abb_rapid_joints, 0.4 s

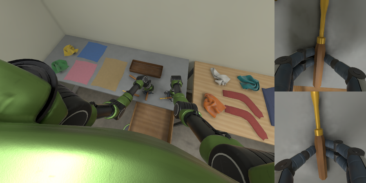R joints -8 29 39 -11 -106 -16, 530 -182 818, 0 0 -100, 92 40 0, 15, tips 0 -16 145, 12 16 146, -12 16 146. L joints -14 12 65 41 -69 94, 512 41 818, 0 0 -100, 4 -100 0, 15, tips 0 15 144, 12 -17 146, -12 -17 146. Torso joints 774. Base. Head 18 66. Camera 92 18 1757, 39 13 -91, 30 -95 0
T_ROB_R: MoveAbsJ [-7.6,28.8,39.1,-10.9,-106.4,-15.5], vmax, fine, tool0;
T_ROB_R: g_MoveTo 15.1;
T_ROB_R: Set_thumb [0.0,-15.9,144.5];
T_ROB_R: Set_index [11.5,16.3,146.5];
T_ROB_R: Set_middle [-11.5,16.2,146.5];
T_ROB_L: MoveAbsJ [-14.4,12.2,64.6,41.1,-69.3,94.0], vmax, fine, tool0;
T_ROB_L: g_MoveTo 15.1;
T_ROB_L: Set_thumb [0.0,14.8,144.3];
T_ROB_L: Set_index [11.5,-17.5,146.2];
T_ROB_L: Set_middle [-11.5,-17.3,146.3];
Set_torso [774.1];
Set_base [0.0,0.0,0.0];
Set_head [17.8,65.6];

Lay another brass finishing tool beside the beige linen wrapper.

T_ROB_R: MoveAbsJ [-7.5,28.5,40.2,-11.0,-107.1,-15.7], vmax, fine, tool0;
T_ROB_R: g_MoveTo 0.3;
T_ROB_R: Set_thumb [0.0,-1.6,138.4];
T_ROB_R: Set_index [11.5,3.5,141.7];
T_ROB_R: Set_middle [-11.5,3.4,141.7];
T_ROB_L: MoveAbsJ [-14.5,12.0,65.3,41.0,-69.7,94.4], vmax, fine, tool0;
T_ROB_L: g_MoveTo 0.2;
T_ROB_L: Set_thumb [0.0,1.6,138.2];
T_ROB_L: Set_index [11.5,-4.4,142.3];
T_ROB_L: Set_middle [-11.5,-4.2,142.3];
Set_torso [788.0];
